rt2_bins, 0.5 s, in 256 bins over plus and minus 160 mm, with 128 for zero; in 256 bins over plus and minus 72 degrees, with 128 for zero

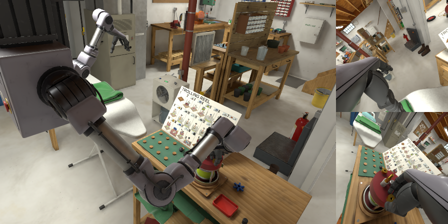R 517 -420 161, 1 0 -100, 60 80 0, 20, tips 15 29 124, 22 64 125, 5 64 125, -11 40 66, -27 38 59. L 593 424 416, 0 0 -100, -100 0 0, 96, tips 15 12 123, 26 -105 124, 5 -106 125, -16 -106 122, -40 -102 103. Base. Camera -148 -771 805, 61 60 -51, 73 -68 7

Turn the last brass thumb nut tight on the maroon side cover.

0 129 128 127 128 128 27 254 129 139 124 128 124 126 128 123 126 128 128 124 128 128 126 128 128 128 128 128 128 0 128 128 128 128 128 128 128 128 128 128 128 128 128 128 128 128 128 128
